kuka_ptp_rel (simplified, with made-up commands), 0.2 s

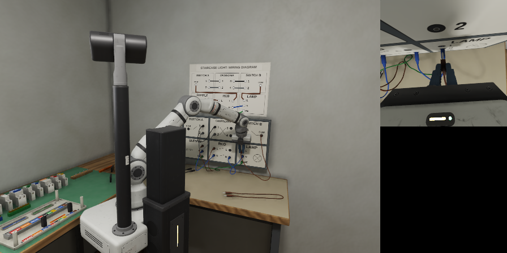R joints 110 41 70 16 53 -44, -141 -689 179, 10 -36 -93, -96 -28 0, 10. Torso joints 480. Base. Camera -730 605 556, 61 -78 -16, -79 -62 2

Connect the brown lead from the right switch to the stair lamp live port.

PTP_REL {A1 -0.19, A2 0.64, A3 -1.07, A4 0.17, A5 0.11, A6 0.18}
GRIP(0.4)
